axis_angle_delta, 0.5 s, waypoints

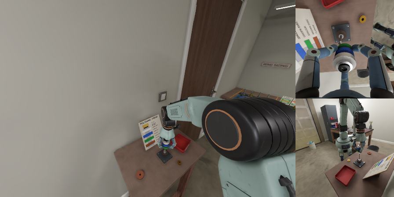R 489 58 149, 0 0 -100, -99 13 0, 40, tips 0 -29 146, 24 14 146, -24 14 146. Base. Camera 64 204 702, 89 -6 -45, -7 -100 0

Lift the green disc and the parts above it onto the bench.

position: -7.9 3.4 -2.5; rotation: 0.30 0.02 0.95 1.1; gripper: 2.6; thumb: 0.0 1.3 -0.5; index: -1.5 -0.9 -0.7; middle: 1.5 -1.0 -0.6
base: 0.0 0.0 0.0
